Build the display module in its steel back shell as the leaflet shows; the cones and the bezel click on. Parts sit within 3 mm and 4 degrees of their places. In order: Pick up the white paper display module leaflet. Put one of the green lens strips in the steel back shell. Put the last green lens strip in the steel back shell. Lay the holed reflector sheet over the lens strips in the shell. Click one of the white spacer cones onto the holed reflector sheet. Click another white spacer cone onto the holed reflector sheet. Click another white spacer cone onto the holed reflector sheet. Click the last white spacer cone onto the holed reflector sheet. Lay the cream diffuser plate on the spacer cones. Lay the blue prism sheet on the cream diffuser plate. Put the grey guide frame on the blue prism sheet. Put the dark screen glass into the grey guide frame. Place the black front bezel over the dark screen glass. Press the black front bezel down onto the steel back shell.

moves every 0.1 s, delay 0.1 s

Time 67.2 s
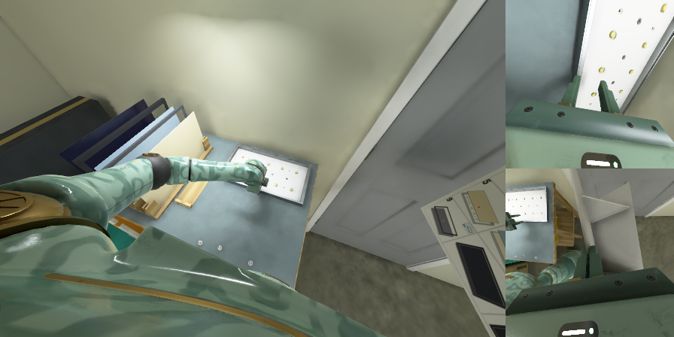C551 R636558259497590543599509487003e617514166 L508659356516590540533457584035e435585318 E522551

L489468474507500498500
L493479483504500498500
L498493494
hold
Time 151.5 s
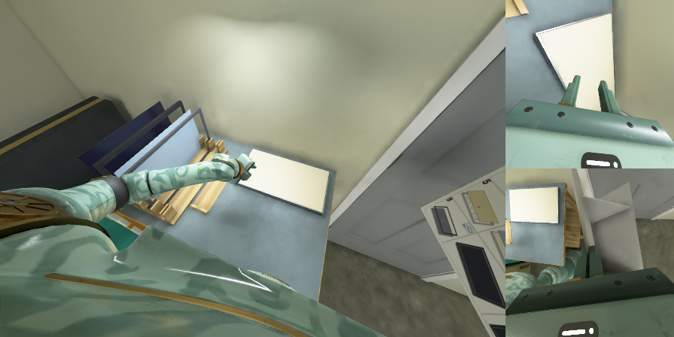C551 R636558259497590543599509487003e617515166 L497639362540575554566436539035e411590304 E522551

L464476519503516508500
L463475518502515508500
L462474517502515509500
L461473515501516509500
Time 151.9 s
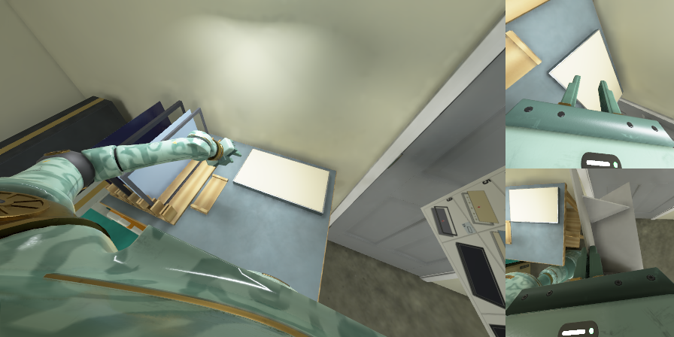C551 R636558259497590543599509487003e617515166 L481628371543577547580443519035e398572308 E522551

L461473513499515510500
L460472512499515510500
L460472510498515511500
L459471510497515511500
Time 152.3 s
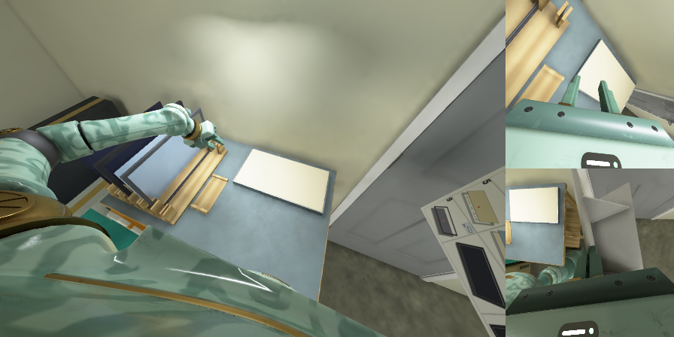C551 R636558259497590543599509487003e617515166 L464616377541583537590456500035e390558308 E522551

L459471508496514511500
L458471507496513511500
L457471507495513512500
L456472505494513512500
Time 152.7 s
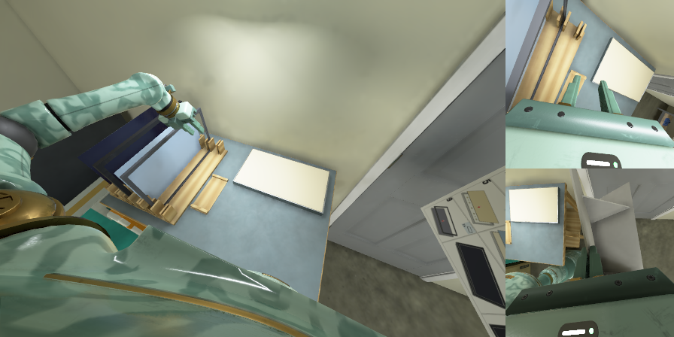C551 R636558259497590543599509487003e617515166 L446603381533591525594471483035e387550307 E522551

L456474504494512512500
L455478504493511513500
L453489503492510513500
L453502502492509513500
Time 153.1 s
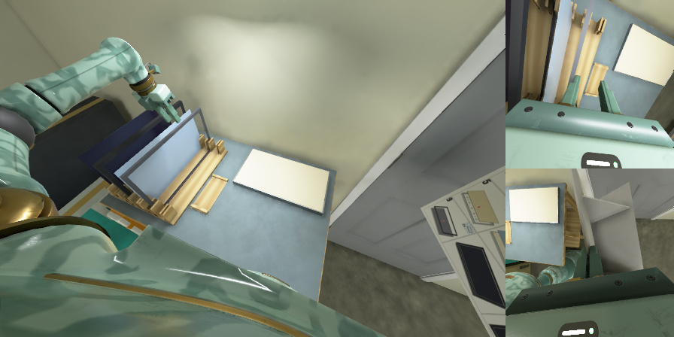C551 R636558259497590543599509487003e617515166 L426592383520597511593485467035e388546309 E522551

L457517501492506512500
L465527500493504511500
L477524499496502508500
L489515499498500504500
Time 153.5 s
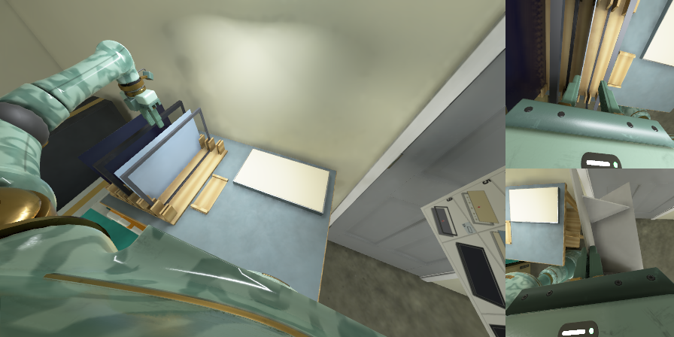C551 R636558259497590543599509487003e617514166 L409600383505600500592495460035e391547312 E522551

L495507499
L498503500500500501500
hold
hold
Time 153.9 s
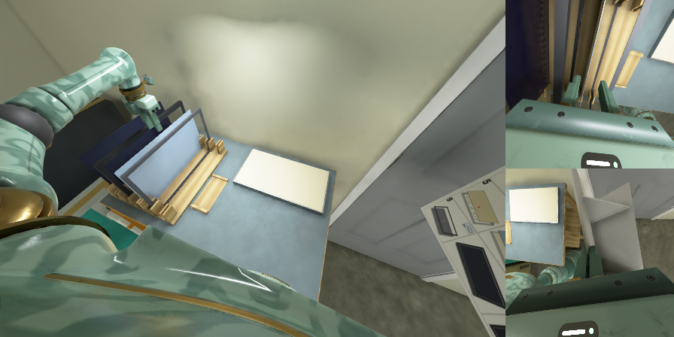C551 R636558259497590543599509487003e617515166 L407602383503600499592497460035e392548313 E522551

L500512498
L500523497
L500526498
L500523499
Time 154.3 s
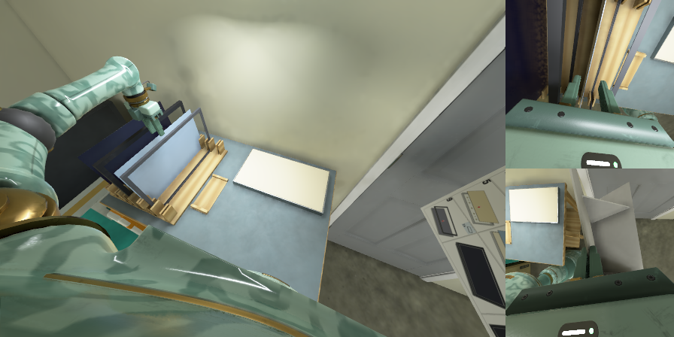C551 R636558259497590543599509487003e617515166 L407609383503600499592497460035e392550313 E522551

L500518500
L500512500
L500506499
hold
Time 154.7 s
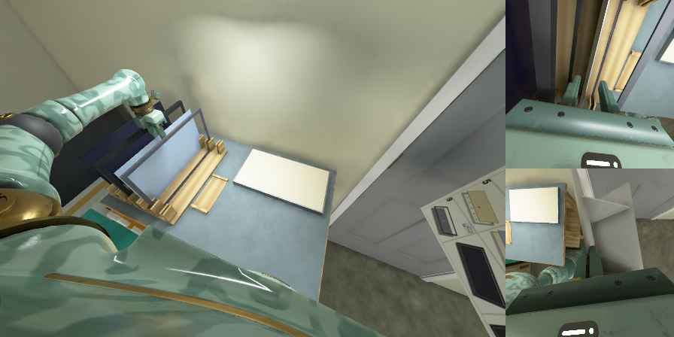C551 R636558259497590543599509487003e617514166 L407616383503600499592497460035e393553313 E522551

hold
L499499500500500500466
hold
hold
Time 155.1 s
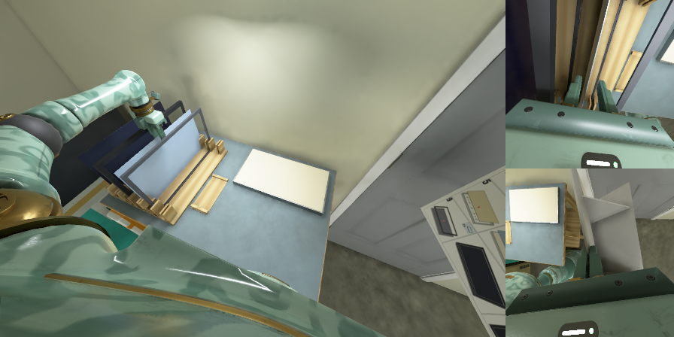C551 R636558259497590543599509487003e617515166 L407616383503600499592497460014e393553312 E522551

hold
L500497500
L500485500
L499470500
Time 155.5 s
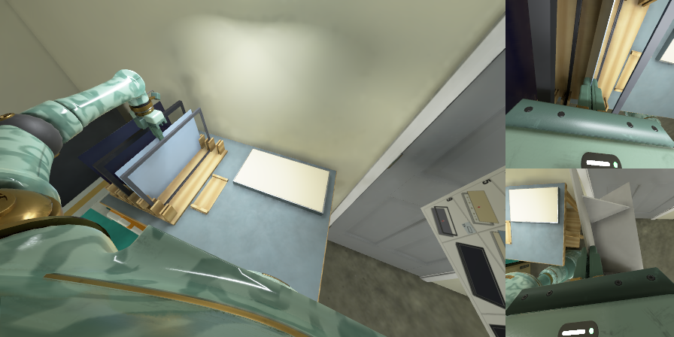C551 R636558259497590543599509487003e617514166 L408615383503600499592497460000e393553312 E522551

L499456500
L500449501501500501500
L506448505502500504500
L512449509502500506500e510483511
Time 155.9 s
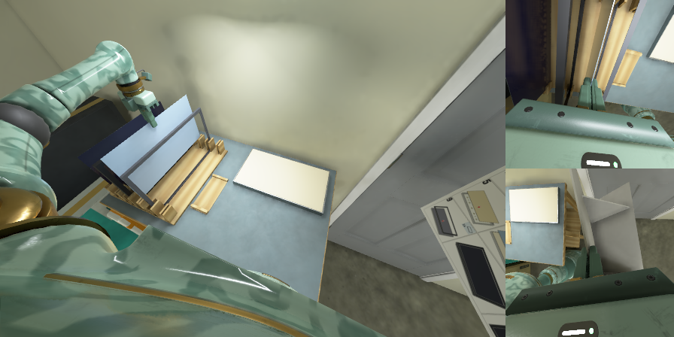C551 R636558259497590543599509487003e617515166 L408596383501600500592499460000e391547313 E522551

L517449511503500507500e515482516
L518449512503500508500e518482515
L517450511503500508500e521480517
L517450511504500508500e522477516
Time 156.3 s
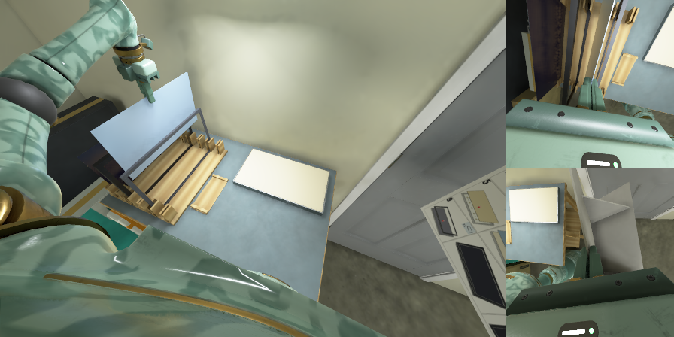C551 R636558259497590543599509487003e617515166 L415574388490599504591510460000e397540318 E522551

Re499497500 L518451511504500508500e524473515
L516454510503500507500e525470513
L509471506502500504500e515480506
L503489502
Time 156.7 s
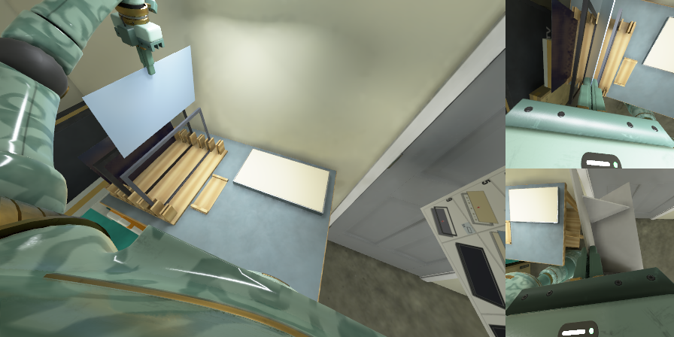C551 R636558259497590543599509487003e617514166 L422553393479597509589522461000e408528325 E522551

hold
hold
hold
hold
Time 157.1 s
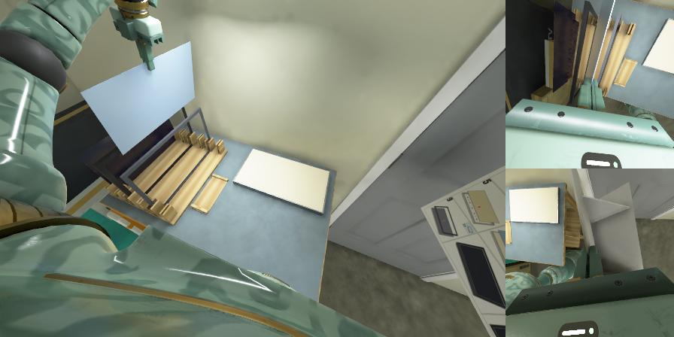C551 R636558259497590543599509487003e617514166 L422553393479597509589523461000e409526325 E522551

L501500499
hold
hold
hold
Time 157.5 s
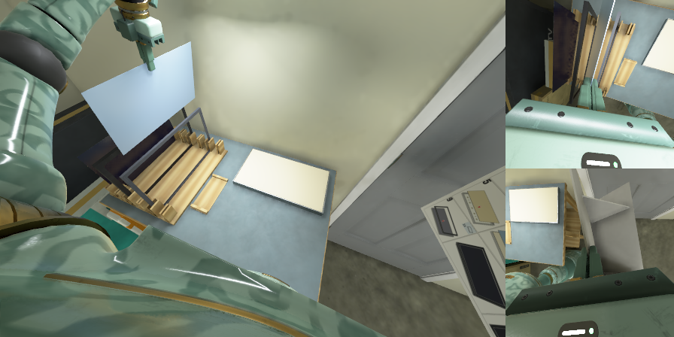C551 R636558259497590543599509487003e617514166 L422553393479597509589523461000e409526325 E522551

L500499499
hold
L509491496500499499500
L524477491498496496500e509474499
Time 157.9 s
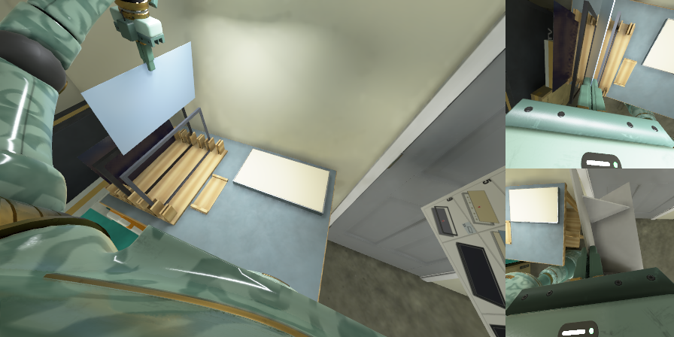C551 R636558259497590543599509487003e617514166 L423552392479597509590522462000e409526325 E522551

L538471485497493493500e511464496
L545476480497490492500e510468495
L548491478497489490500e505481496
L548505478498487489500e499496498
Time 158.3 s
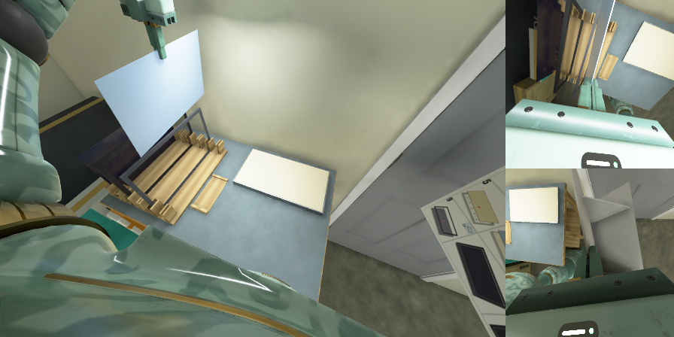C551 R636558259497590543599509487003e617514166 L439542385489599503595512472000e412514324 E522551

L546516478498486489500e496505500
L545522478498487488500
L544525479499487487500
L542525479499486487500
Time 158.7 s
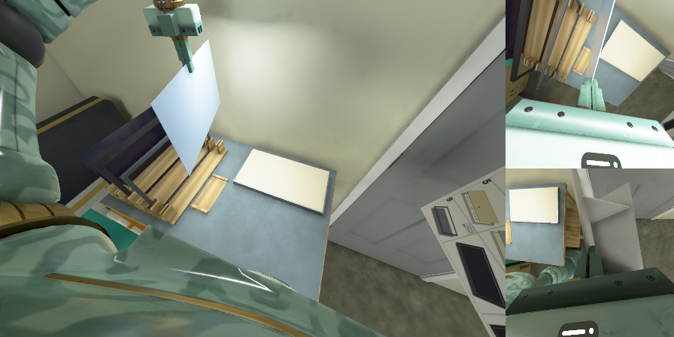C551 R636558259497590543599509487003e617514166 L460550376506600500599494492000e411515323 E522551

L540524480500486487500
L537524482501486488500
L536525483501486488500
L534525484502486487500
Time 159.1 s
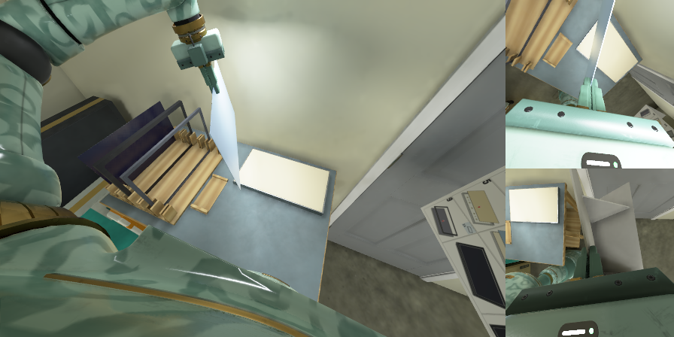C551 R636558259497590543599509487003e617514166 L477561368523597504596477513000e408521324 E522551

L532525485503486487500
L531525486503486487500
L530526487504487487500
L528527487505487488500
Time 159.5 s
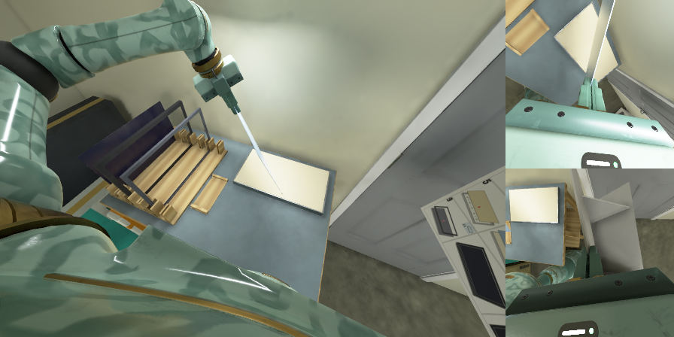C551 R636558259497590543599509487003e617514166 L491572361538591514586459532000e405528323 E522551

L527527488506487488500
L526527489506487488500
L525529490507487488500
L524530491508488488500
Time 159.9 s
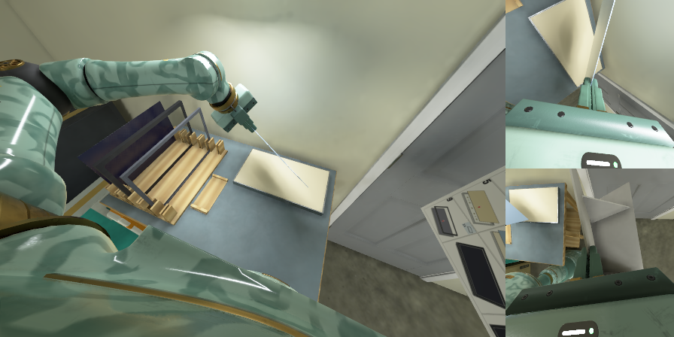C551 R636558259497590543599509487003e617514166 L503584357548582531570443543000e405536324 E522551

L523531491508488488500
L521532492509488488500
L520533493510488489500
L520533494510489489500
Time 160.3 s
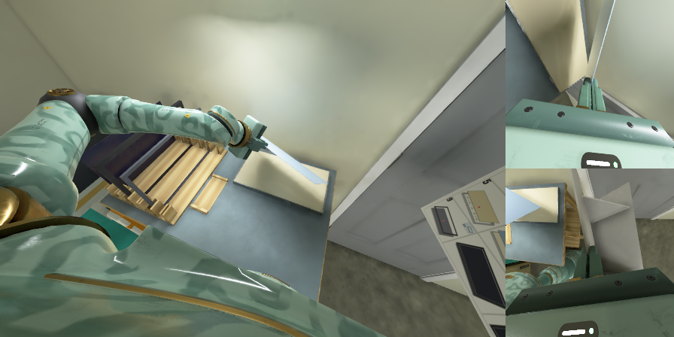C551 R636558259497590543599509487003e617514166 L512599353553568550551427546000e410548326 E522551

L519535495511489489500
L517537496511489490500
L515538496512489490500e525548485
L514540497513489490500e526547481
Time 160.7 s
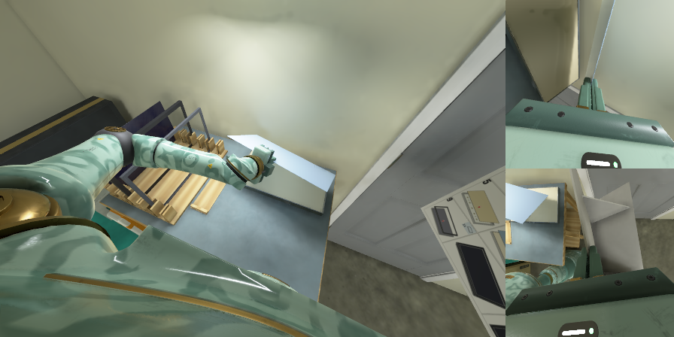C551 R636558259497590543599509487003e617514166 L520615352551551569531414541000e420569323 E522551

L513542498513489491500e528546477
L511543499514490492500e531543474
L510545499514490492500e534539471
L509547499514491493500e538536469
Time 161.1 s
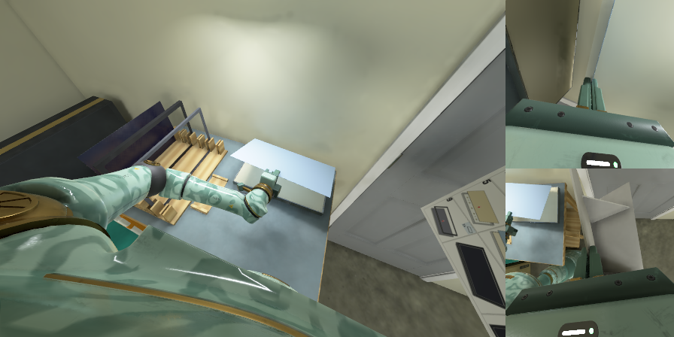C551 R636558259497590543599509487003e617514166 L526634351545529585514404526000e433588314 E522551

L507543498511494495500e535527472
L503534497506497498500
L500523498
L498515499
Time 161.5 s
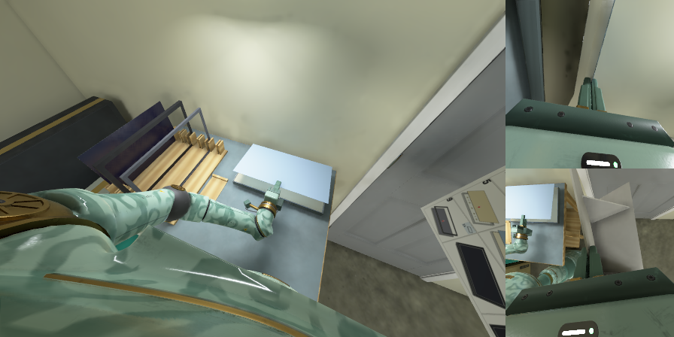C551 R636558259497590543599509487003e617514166 L528650351539515591506401514000e447600303 E522551

L499507500
hold
hold
hold
hold
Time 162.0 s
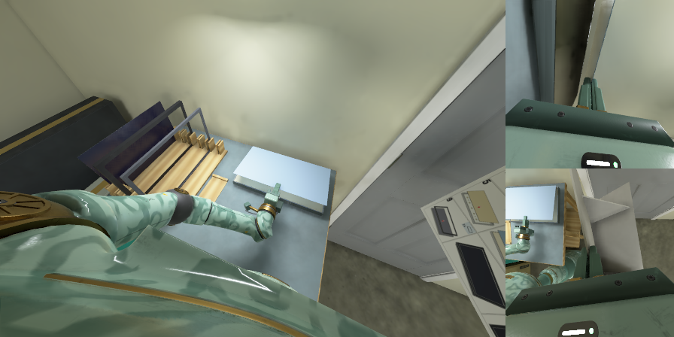C551 R636558259497590543599509487003e617514166 L528653351539516591507401514000e449601301 E522551

hold
hold
L498499500501500499500
hold
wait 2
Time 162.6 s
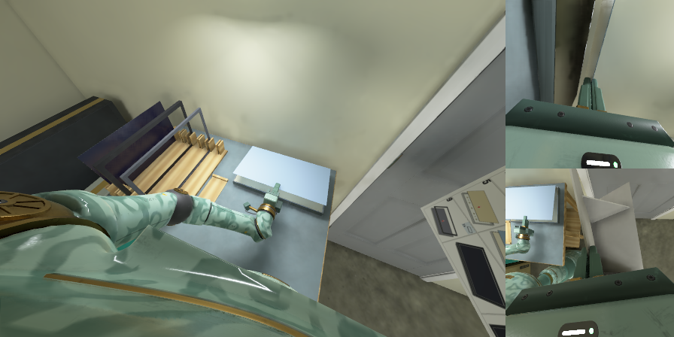C551 R636558259497590543599509487003e617514166 L528653351539515591506401513000e449601301 E522551

L501507500
L501514500499500500500
L501513500
L500508500500500500534
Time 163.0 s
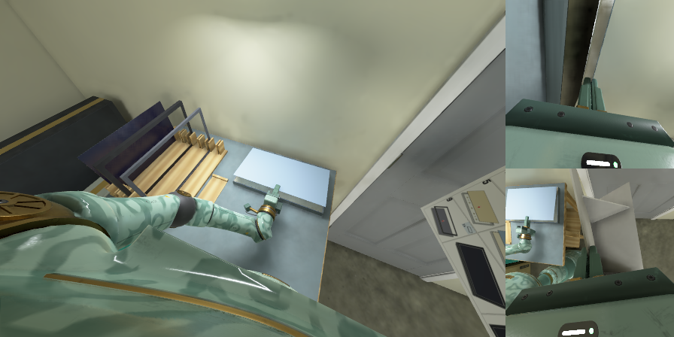C551 R636558259497590543599509487003e617514166 L528657351539516591506401514000e451602300 E522551

hold
hold
hold
L499500500499500501500
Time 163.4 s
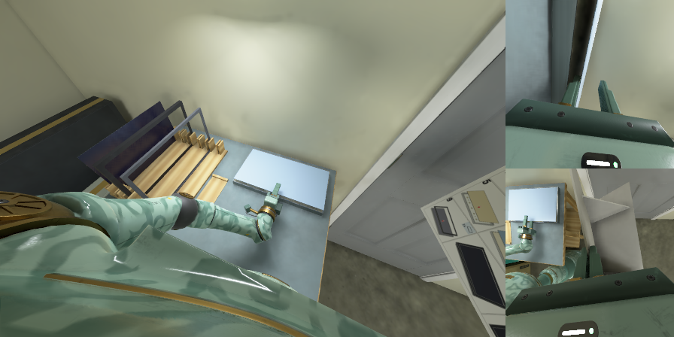C551 R636558259497590543599509487003e617514166 L528658351539515591506401514034e452602299 E522551

L500501501493499503500
L500501502487499505500
L500502501484500506500
L500502501483501507500e491488517
